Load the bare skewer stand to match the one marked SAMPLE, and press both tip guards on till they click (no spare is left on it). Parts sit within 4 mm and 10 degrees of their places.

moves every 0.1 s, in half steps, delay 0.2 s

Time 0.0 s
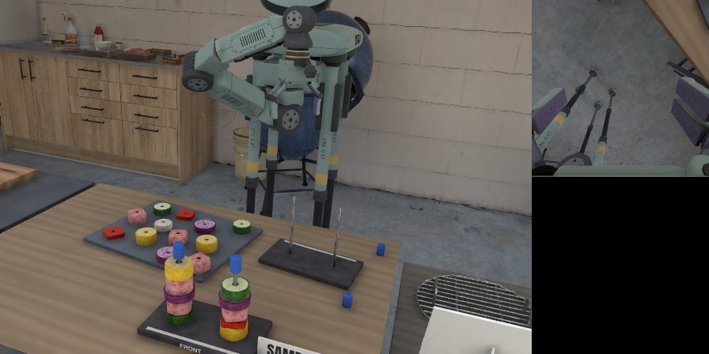C520 R524569561502600498408501460120e454549603

hold
B505500500
B518500500
B534500500
B546500500
B547500500
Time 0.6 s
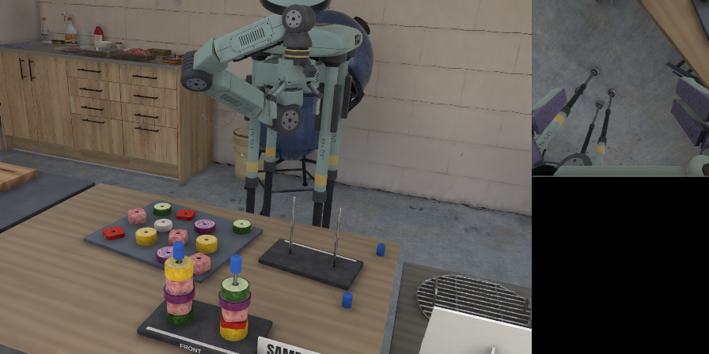C520 R523568557501600497408500460120e454549601

B539500500
B522500500
hold
hold
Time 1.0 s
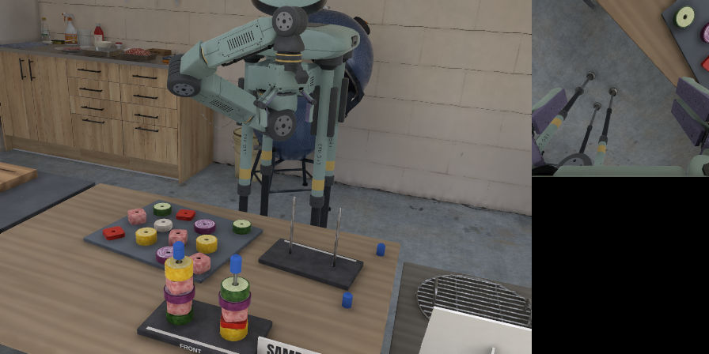C520 R517569539502600498408501460120e447549581

hold
hold
hold
hold
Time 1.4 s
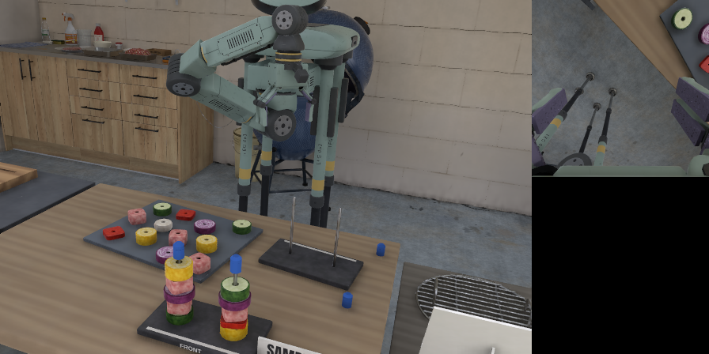C520 R517569540502600498408501460120e447549582

hold
R498502498500502500500
R489508491496508502500
R472520481490518503500
R450536469483530506500
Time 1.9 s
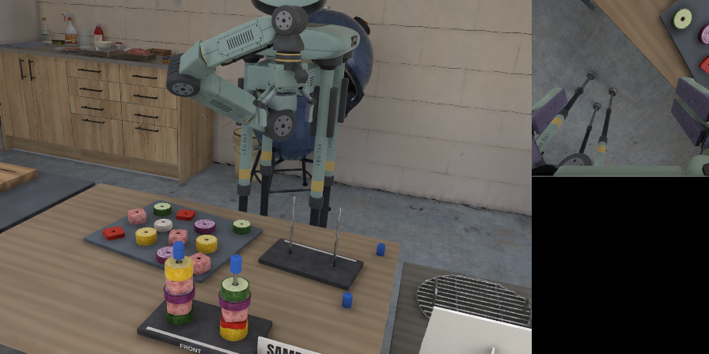C520 R517569539502600498408500460120e447549582

R425548460477542509500
R407554456469550511500e456524557
R386558454463556512500
R371558459457558513500
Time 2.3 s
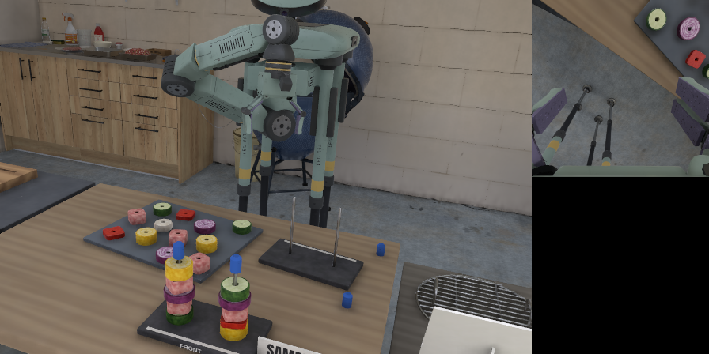C520 R507576533496599487402493480120e442551589

R364552472453558513500
R366546484451554513500
R373536497451548513500
R386528508451540511500e475530609
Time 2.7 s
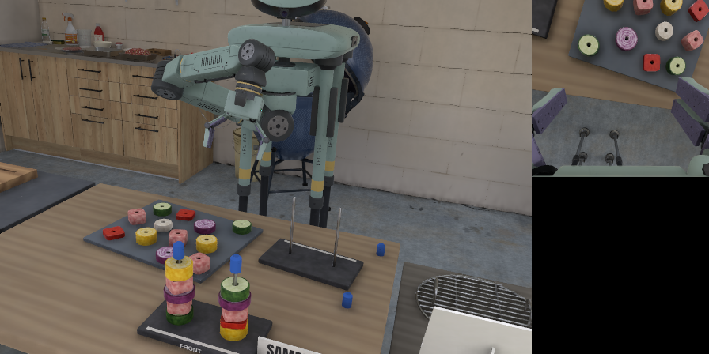C520 R482587526477591465404485523120e432557606

R407518516455532509500e485524602
R424512520461526508500e492522591
R442508522468518505500e498520577
R462504518476512505500e500516556
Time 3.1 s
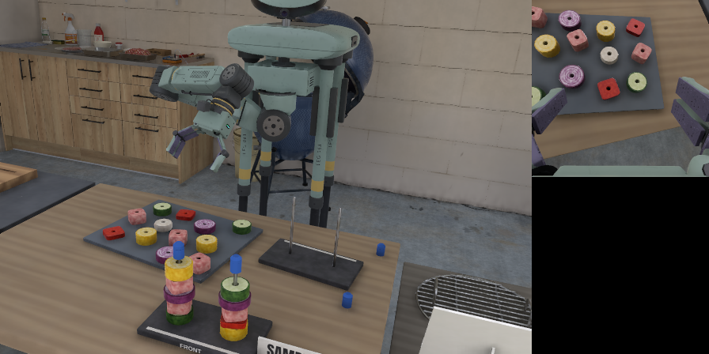C520 R458594527457573447417491555120e427564627

R477500512484508504500e500510536
R489502507492504501500e500506520
hold
hold
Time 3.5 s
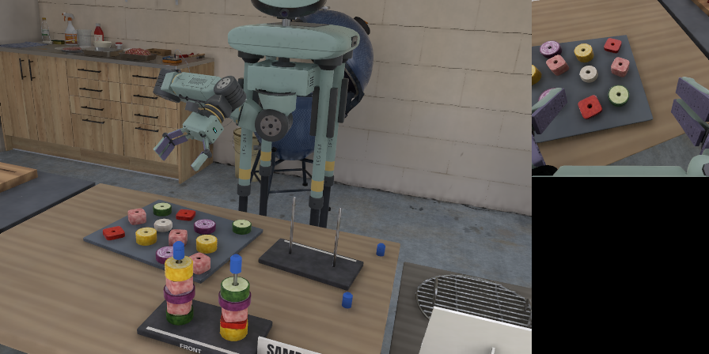C520 R449595531449561439423499564120e427567640

hold
R497514490500500502460
R492532481500500502460
R489554471500500500460
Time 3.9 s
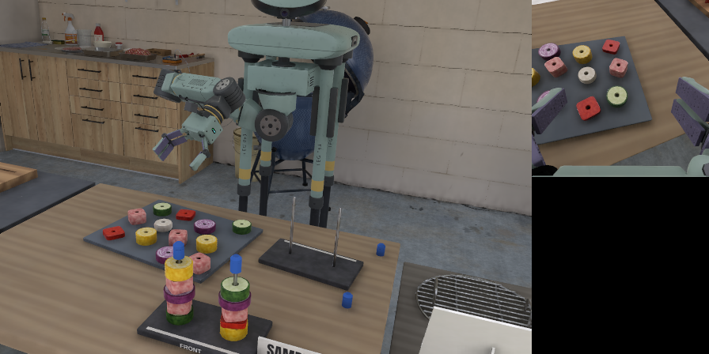C520 R449595531449560439423500564120e427567641

R487564471498502500460
R488558477498502500460
R492548485500500500460
R493540491500498500466
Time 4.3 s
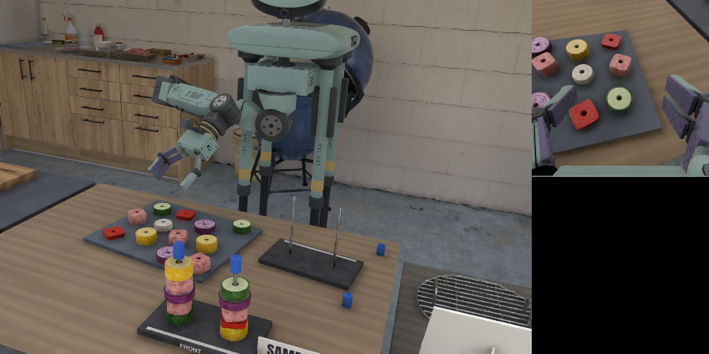C520 R446606525448560439424500565098e425572636

R493538491
R493530493500500500500
R495526494
R498518496
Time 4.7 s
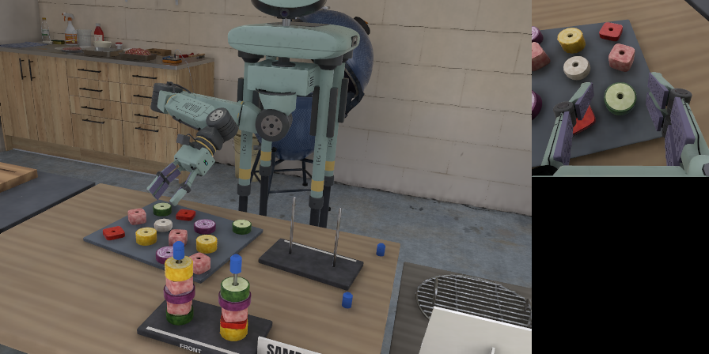C520 R444615523448560439423500564061e424577635

R498512496
hold
hold
hold
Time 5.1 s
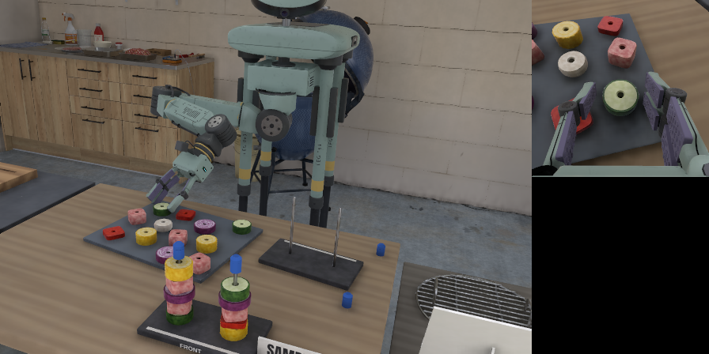C520 R444618522448560439423500564060e424579634

hold
R500500500500500500480
hold
hold
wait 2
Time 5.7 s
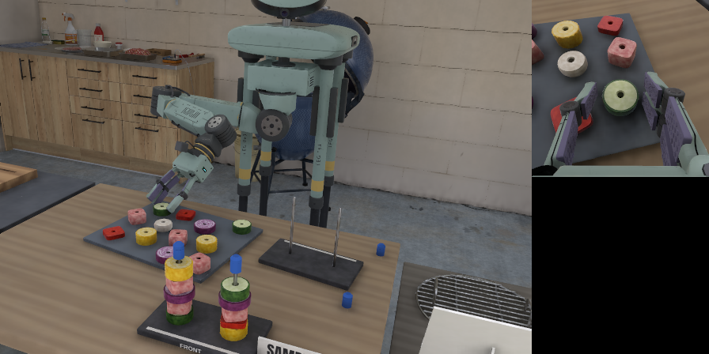C520 R444618522448560439423500564054e424579634

hold
R500496500
R504478500e504482496
R512456495e505466489
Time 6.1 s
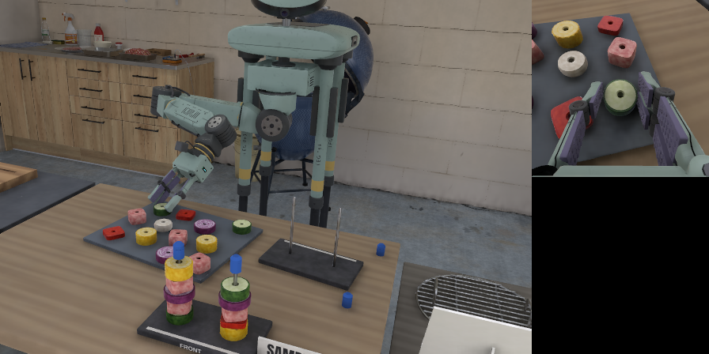C520 R444618522448560439423500564042e424579634

R534438482500498500500
R557430470500496500500
R576434462500494500500
R584440457500492500500
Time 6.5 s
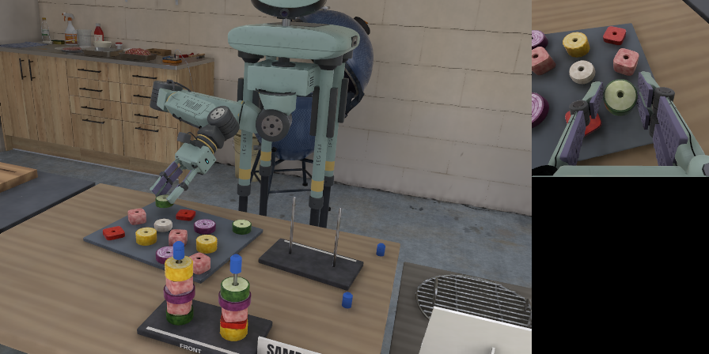C520 R447610520449560438423500564042e424574631

R588450454500490502500
R588456454500490500500
R593458452500490500500
R591460452498490500500
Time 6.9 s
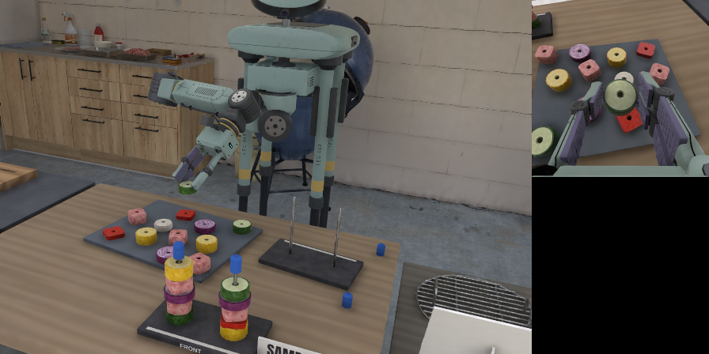C520 R463598512452560436420499560042e428565613

R593464452498488500500
R591468452500488500500
R593470450500488500500
R591472450500488500500e549502416
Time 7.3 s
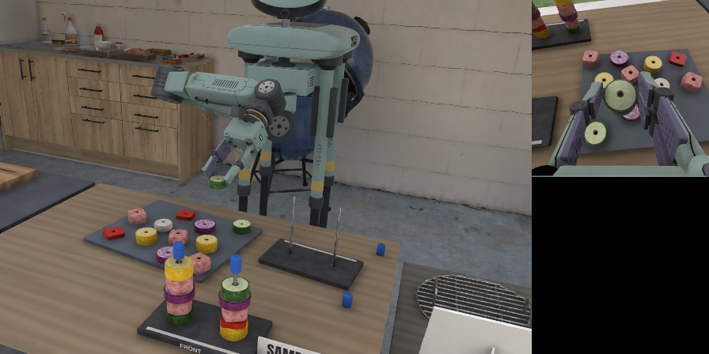C520 R482589501457560433416500554042e435558595

R593474450498488500500e553510416
R595478450498488500500
R595480448498488500500
R595480448500488500500
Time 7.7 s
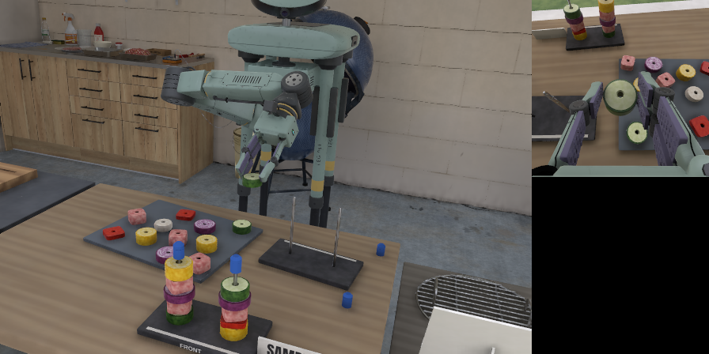C520 R502583491462560430412499547042e446557577

R595486448500490500500
R597490445500490500500
R595496446498490498500
R591500448498490498500
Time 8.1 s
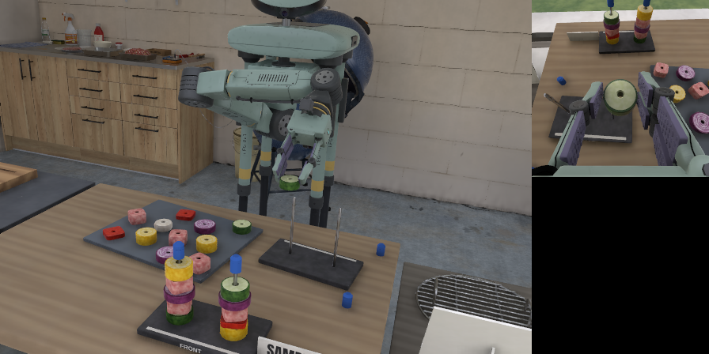C520 R524579478468560427408499540042e465553561

R576506456
R556508464498494500500
R530506479
R507502493
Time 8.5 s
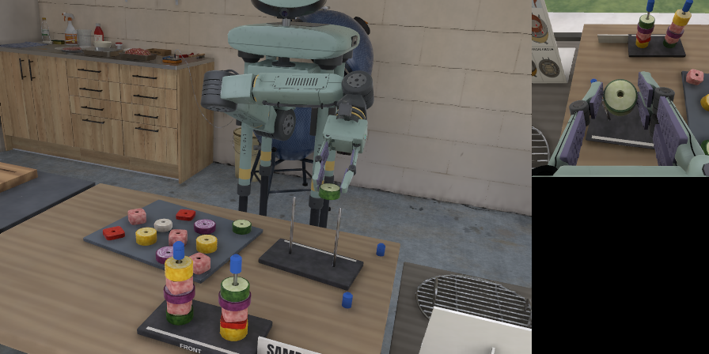C520 R540579468472560425406499535042e477554553

R500500500
hold
R500502500
R500512500
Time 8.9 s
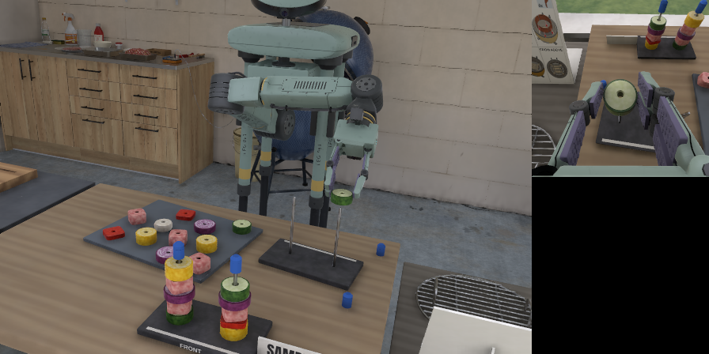C520 R544580466473560424406500533042e480555552

R500522500
R500526500
R500524500
R500526500
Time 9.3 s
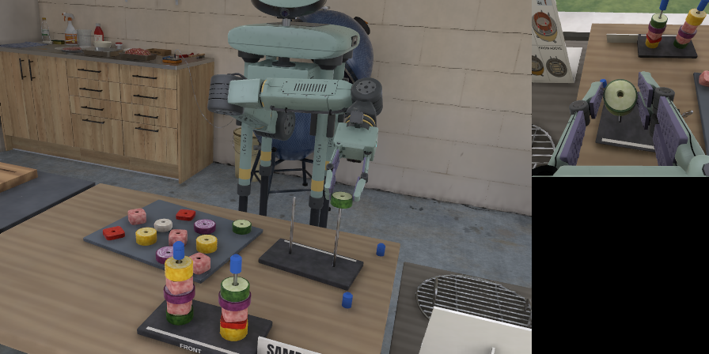C520 R544583466473560424406500533042e479556551

R500532500
R500552500
R500572500
R500582500
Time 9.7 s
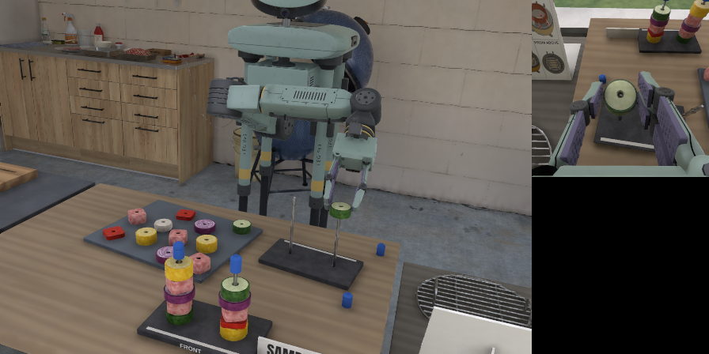C520 R544588466473560424406500533042e479558550

R498584500502500500500
R500582500
R500578500
R500556500
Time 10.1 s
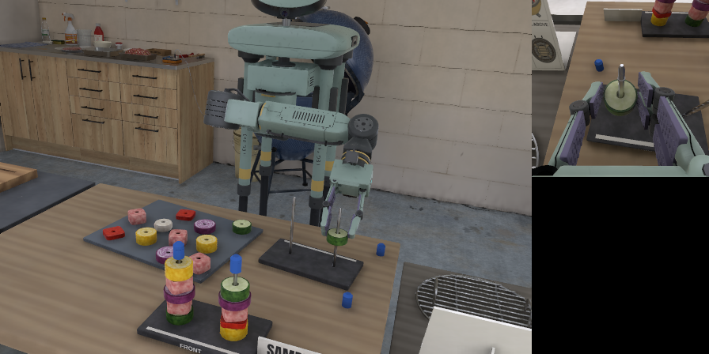C520 R544604466473560425406500533042e478566548

R500534502
R500514502
R500510502
hold
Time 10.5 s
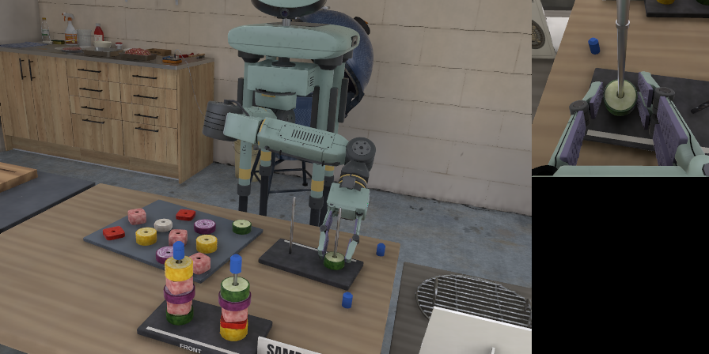C520 R544617466473560425406500533042e478571547

hold
R500502500500500500518
hold
hold
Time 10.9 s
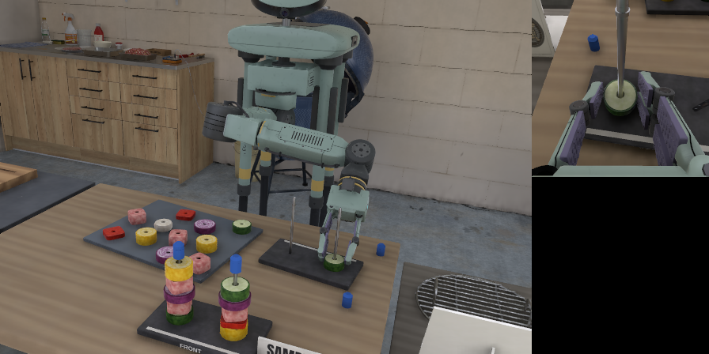C520 R544618466473560425406500533042e477572547

hold
hold
hold
hold
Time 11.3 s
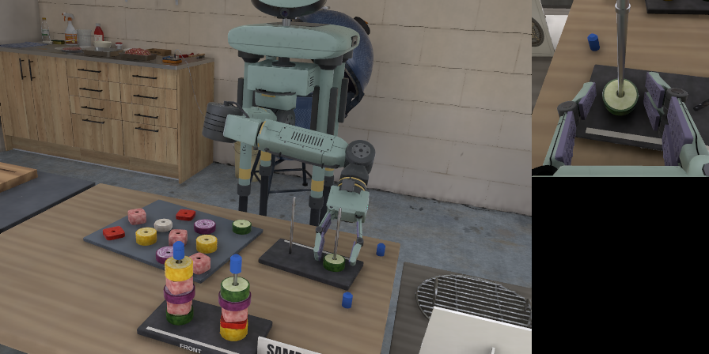C520 R544618466473560425406500533061e477572547

hold
R504490520500500500496
R506480542
R491472565500498500500
R468470578500494500500
R441472573500490500500
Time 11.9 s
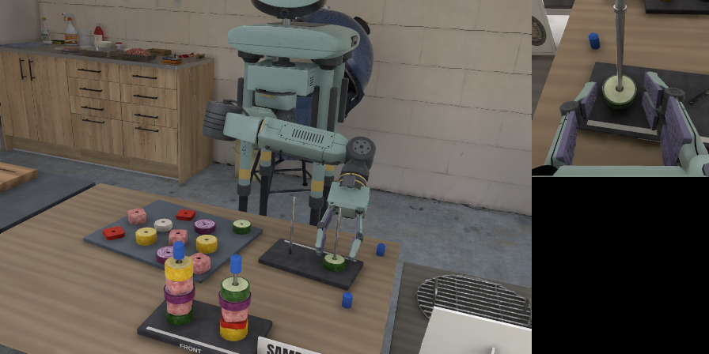C520 R545616470473560424406500533057e477571547

R420476561500490500500
R404482544500490500500
R399486531500488502500
R391490520498486502500
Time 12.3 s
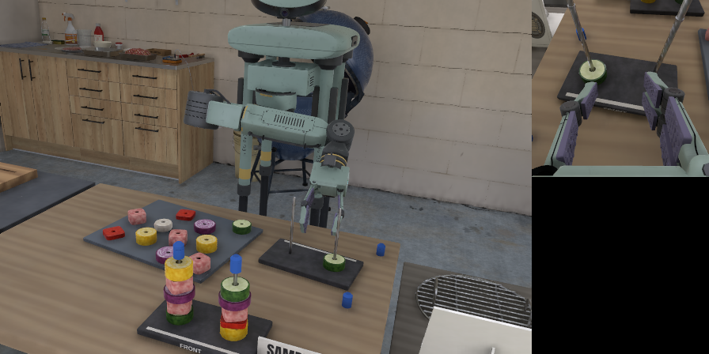C520 R534610485478559423404500527057e461567558

R391492512498486500500e407510610
R394494503500488500500e421514609
R393494497500488500500e433520608
R393496493498488500500e443522607
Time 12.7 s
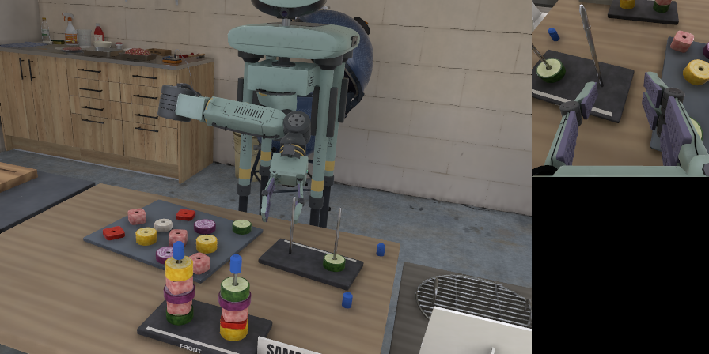C520 R512608490485558420402500518057e441568579

R392498489498486500500
R394500487498488500500
R392500487498488498500
R394504489498490498500e482516572
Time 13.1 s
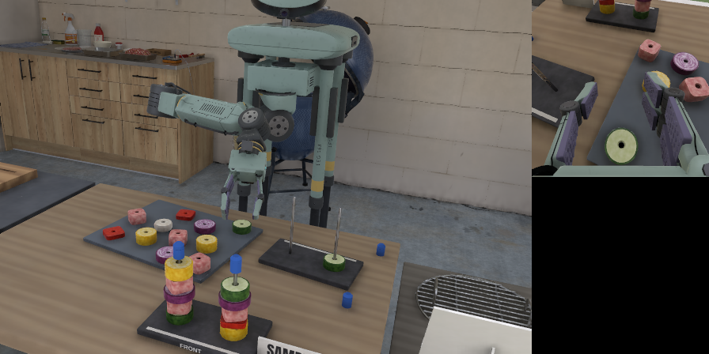C520 R490607489492558419400499509057e429572601

R398504491498490500500
R415506493500492500500
R435506497500494500500
R464504500
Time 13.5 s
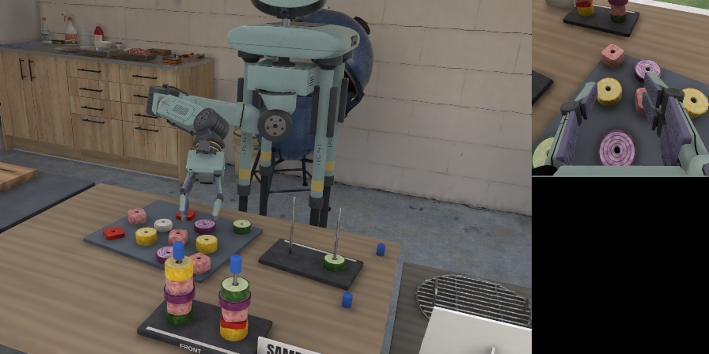C520 R468607487499557418400500501057e425576617

hold
hold
hold
hold
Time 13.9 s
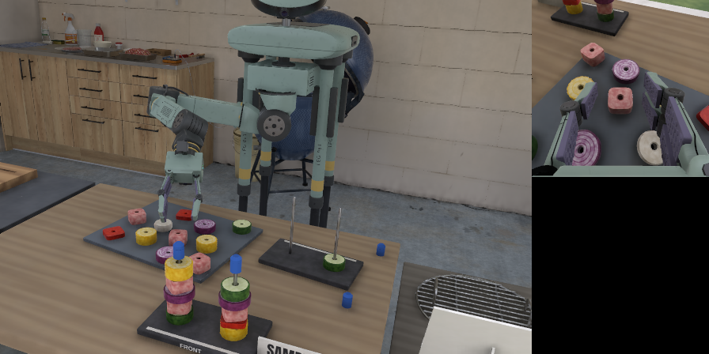C520 R459608487502557418400500498057e424577621

R500504498500500500495
R500510496
R500512496
R500514496
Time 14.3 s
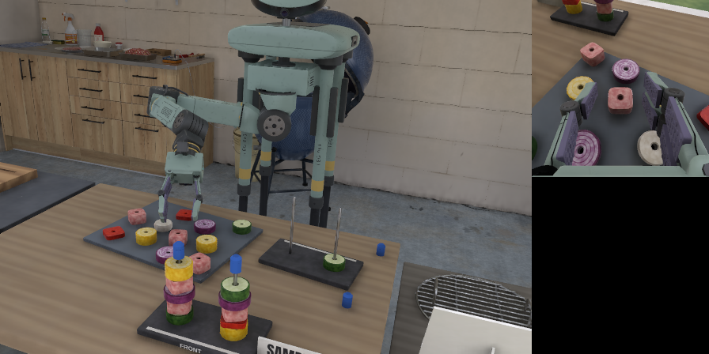C520 R459609487502557418400500498055e424577621

R499522494
R501532490
R501532490
R501526492
